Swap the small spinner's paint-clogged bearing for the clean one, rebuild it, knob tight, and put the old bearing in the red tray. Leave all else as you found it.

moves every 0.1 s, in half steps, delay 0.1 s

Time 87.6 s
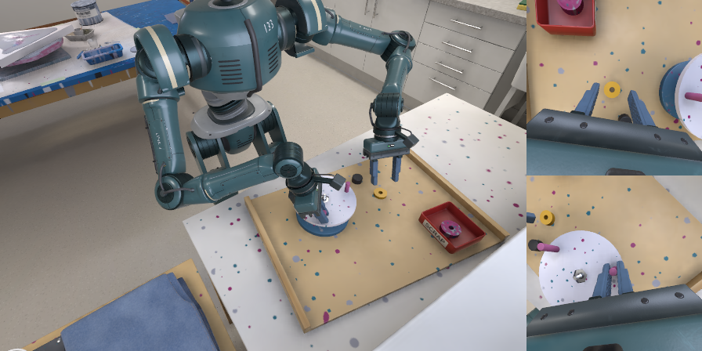C546 R530658365541591496485502401011e438636373 L577662397506593463402500482052e599606487

hold
R500500500500500500500
hold
hold
hold
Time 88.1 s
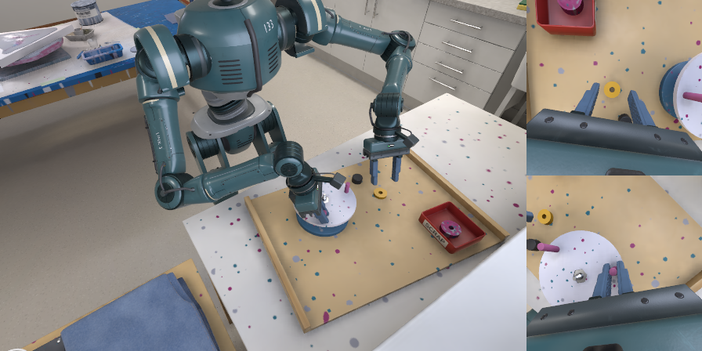C546 R530658365541591494485500401011e438636373 L577662397506593463402500482052e599606487

hold
hold
R500502500500500500519
hold
hold
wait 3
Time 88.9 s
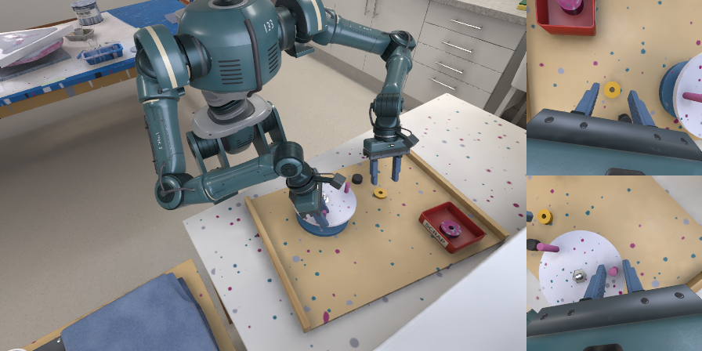C546 R530659365541591494485500401030e438636373 L577662397506593463402500482052e599606487

R499486499 L500510500
R499464499 L500526500e499502496
R493440496500502500500 L499540501
R480426492500504500500e507478482 L499546501
R456432480500506500500e486484483 L500544500
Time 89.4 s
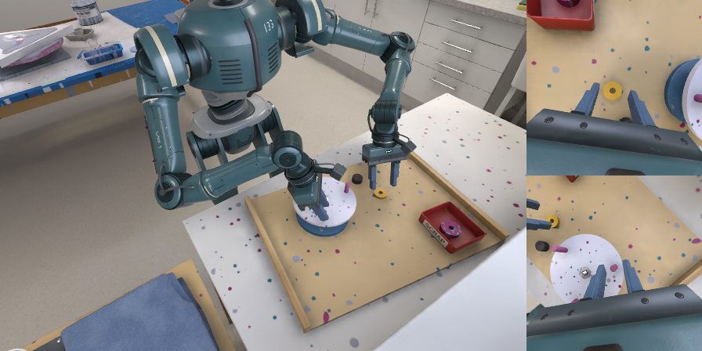C546 R529649364541591494484500401030e439634371 L577668397506593463402500482052e598607487

R432458467500510500500e447480477 L500532500
R414476459500514500500e418474473 L500518500
R409480456500516500500
R410482458500516500500 L500500500500500500474
R410484458501514501500
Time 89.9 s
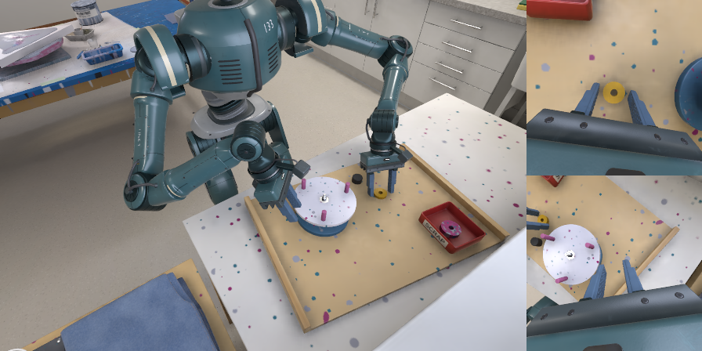C546 R508639354540591489472500404030e424628365 L577674397506593463402500482052e597609487

R410482458501514501500
R412482456499514501500
R420484462499514501500
R437486470500512500500e449486512
R460492481e470494510
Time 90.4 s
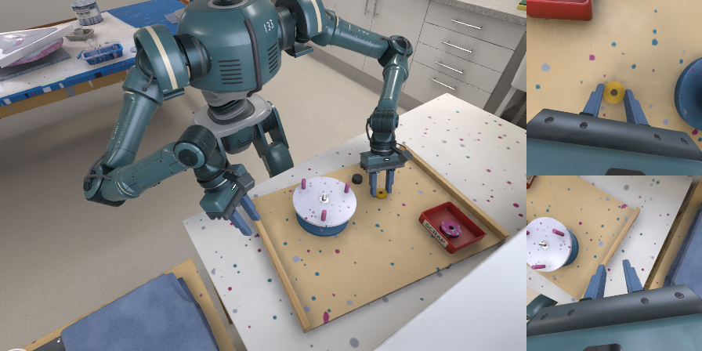C546 R485634343538591483460500408030e402623366 L577674397506593463402500482036e597609487

R483498492
hold
hold
L499474499500502500500
L499444499500504500500
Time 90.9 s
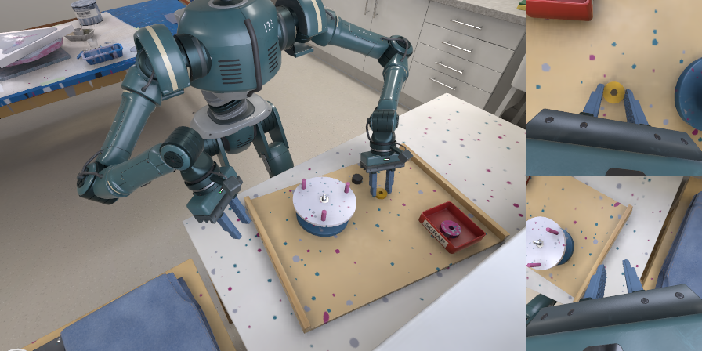C546 R481634341538591483459500409030e398622368 L577674397506593463402500482036e597609487

L500418500500506500500
L496404499500508500500
L477404492501510499500
L454416484501514499500
L429442473500522500500
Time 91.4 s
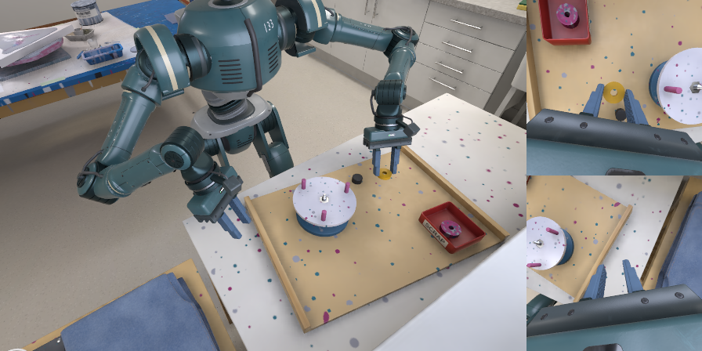C546 R481634341538591483459500409030e398622368 L574650395504593463400500490036e600602486

L410470466500526500500
L400492465500526500500e486510425
L399502463499526501500e479508421
L399504463499524501500
L403506465500524500500
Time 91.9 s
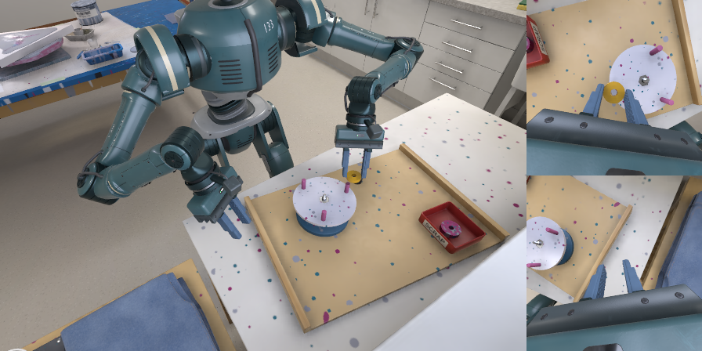C546 R481634341538591483459500409030e398622368 L548644386495593463401500514036e597603468

L419504472500520500500
L439502480500514500500
L469502489500508500500
L490502496
L500500500
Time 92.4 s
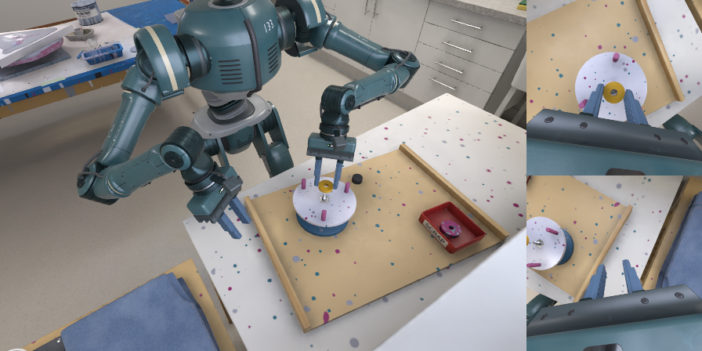C546 R481634341538591483459500409030e398622368 L532645380490593464404501528036e590606452

hold
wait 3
L500516500
L500530500
L500532500
L500528500
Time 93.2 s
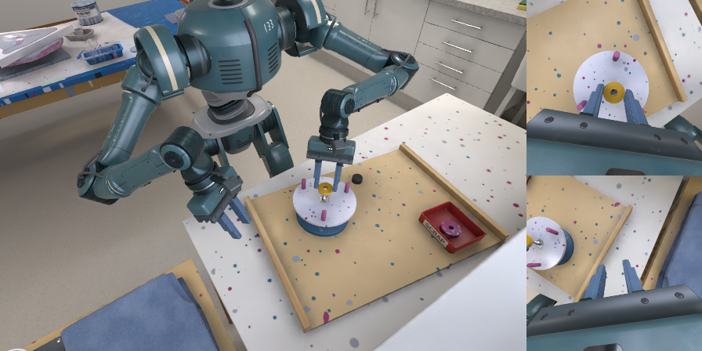C546 R481634341538591483459500409030e398622368 L532649380490593464404501528036e589607453

L501526501
L500524500
L500524500
L500522500
L501514501
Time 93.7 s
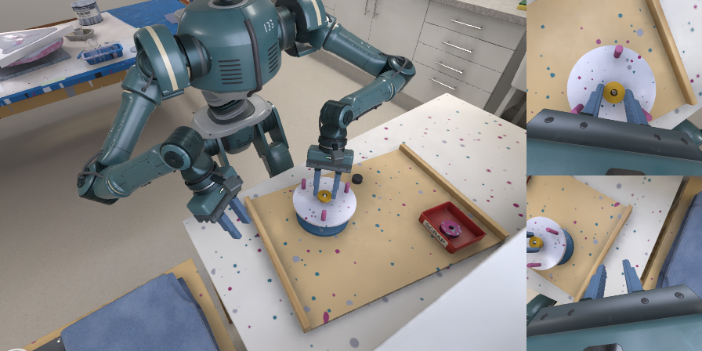C546 R481634341538591483459500409030e398622368 L532655380490593464404501527036e589611454

hold
hold
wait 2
L501502501501500501513
hold
L500500500
